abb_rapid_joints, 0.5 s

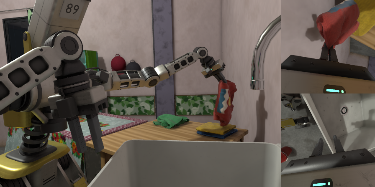R joints 69 58 -42 126 -87 112 -27, 361 -227 236, 14 10 -98, 99 1 15, 34. L joints 85 55 -38 38 41 -75 46, 569 678 293, 52 39 -76, -85 35 -40, 5. Torso joints 307. Base. Camera 654 -608 400, -40 91 -12, 91 40 -5
T_ROB_R: MoveAbsJ [69.1,57.7,-42.3,126.4,-86.6,111.6,-27.2], vmax, fine, tool0;
T_ROB_R: g_MoveTo 33.7;
T_ROB_L: MoveAbsJ [85.4,54.6,-37.5,38.0,40.6,-75.1,46.5], vmax, fine, tool0;
T_ROB_L: g_MoveTo 4.8;
Set_torso [307.0];
Set_base [0.0,0.0,0.0];

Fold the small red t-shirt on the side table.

T_ROB_L: MoveAbsJ [79.0,63.5,-38.3,55.4,49.3,-81.0,42.2], vmax, fine, tool0;
T_ROB_L: g_MoveTo 1.7;
